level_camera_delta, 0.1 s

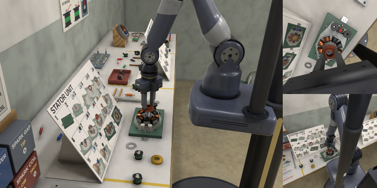R 39 585 1044, 0 100 -1, 78 1 63, 31. Base. Camera 1483, 1 46 89, 100 -2 0

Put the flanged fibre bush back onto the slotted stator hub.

R500503500501500500497 B500500500
